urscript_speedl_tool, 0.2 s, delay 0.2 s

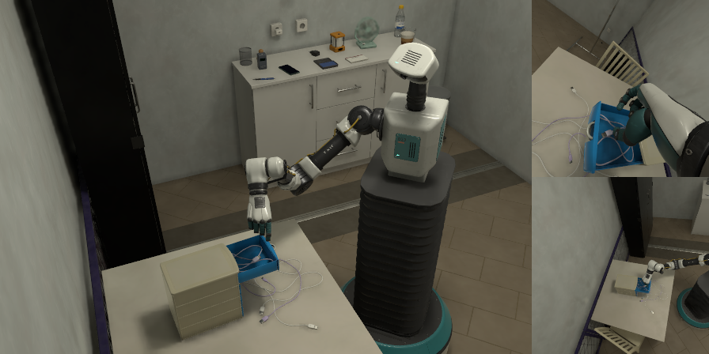R -58 1141 1300, -1 99 -13, 7 -13 -99, 20, tips 7 21 123, 21 66 119, 6 45 64, -10 42 57, -22 41 52. Camera 1415, -3 57 82, 100 5 0

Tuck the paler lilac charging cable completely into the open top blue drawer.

speedl(in_tool([0.017, -0.043, -0.041, -0.09, -0.15, 0.67]), a=5)
rq_move(192)
set_thumb([0.001, -0.006, -0.001])
set_index([0.000, 0.000, 0.000])
set_middle([0.000, 0.000, 0.000])
set_ring([0.000, 0.000, 0.000])
set_little([0.000, 0.000, 0.000])
